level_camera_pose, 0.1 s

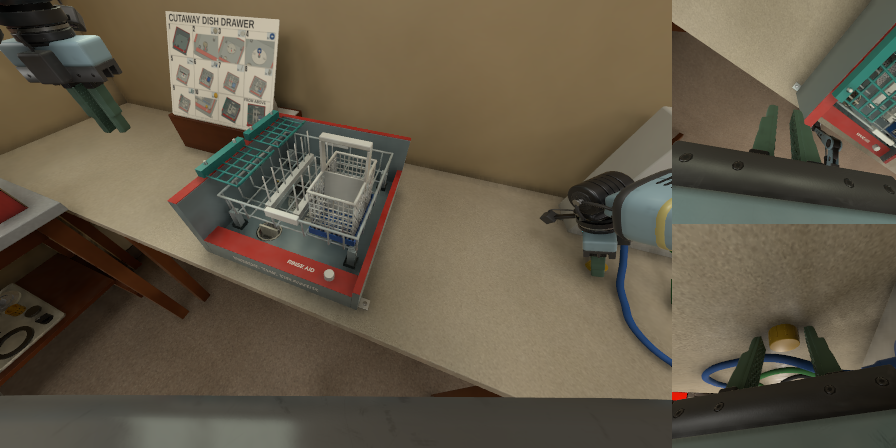R 644 484 283, 47 82 -32, 57 -1 82, 47. L -402 192 399, 0 100 -1, 100 0 2, 16. Base. Camera 502, 0 76 65, 100 0 0
R661621321547582468557499582047 L400548350500600499600500502016 B500500500

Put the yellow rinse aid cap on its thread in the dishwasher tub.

R661621321547583468557499582050 L399548350500600499600500502016
